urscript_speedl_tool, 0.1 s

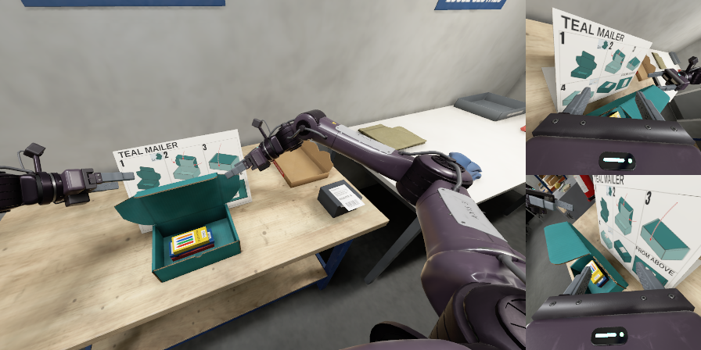R -93 413 494, -83 55 -5, 18 36 91, 82. L -386 367 390, 50 51 70, 82 -55 -18, 83. Base. Head -21 41. Camera 632, 0 66 75, 100 0 0

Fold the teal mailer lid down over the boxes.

speedl(in_tool([0.022, 0.017, -0.022, -0.25, 0.19, 0.66]), a=5) # right
rq_move(65) # right
speedl(in_tool([-0.013, -0.075, 0.007, 0.16, 0.26, -0.64]), a=5) # left
rq_move(64) # left
set_base([0.000, 0.000, 0.00])
set_head([0.00, 0.00])
